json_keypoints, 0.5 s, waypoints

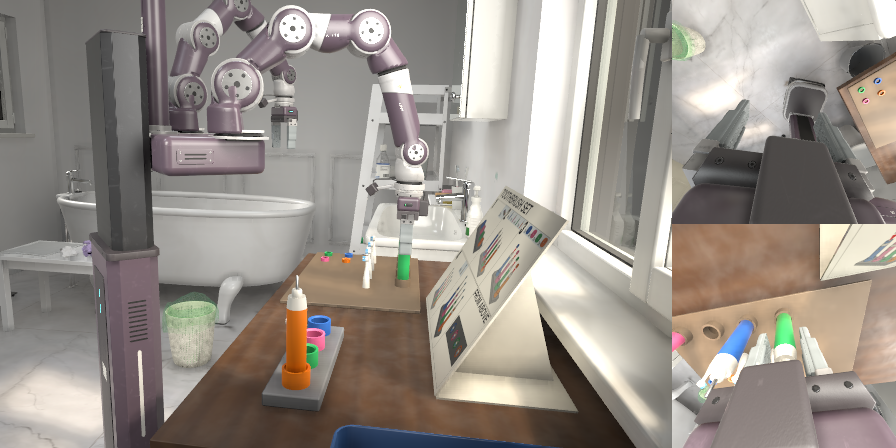R 408 -357 103, -1 1 -100, -67 -74 0, 43. L 424 282 318, 0 0 -100, 0 -100 0, 94. Base. Camera -372 -1203 370, 56 81 -19, 83 -56 3
{"right": {"points": [409.5, -358.1, 222.9, 429.5, -333.9, 102.8, 387.0, -380.8, 103.0]}, "left": {"points": [424.6, 281.7, 438.1, 424.3, 224.7, 318.1, 424.4, 338.7, 318.1]}, "base": [0.0, 0.0, 0.000]}

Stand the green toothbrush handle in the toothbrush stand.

{"right": {"points": [409.0, -356.9, 223.4, 420.1, -342.8, 103.3, 395.6, -369.8, 103.4]}, "left": {"points": [424.2, 281.9, 438.1, 424.1, 224.9, 318.1, 424.1, 338.9, 318.1]}}
